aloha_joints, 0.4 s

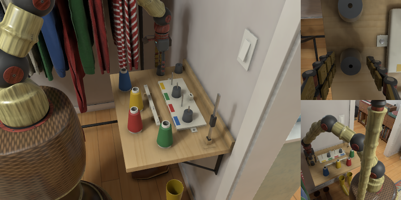R joints -22 38 24 75 1 42 30, 667 269 39, 0 0 -100, -15 -99 0, 62. Torso joints 245. Base. Camera 221 -722 786, 27 69 -67, 93 -37 0
[-0.382, 0.668, 0.414, 1.307, 0.017, 0.729, 0.524, 0.47, 0.245, 0.000, 0.000, 0.000]

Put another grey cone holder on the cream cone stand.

[-0.382, 0.676, 0.420, 1.305, 0.016, 0.711, 0.524, 0.47, 0.245, 0.000, 0.000, 0.000]
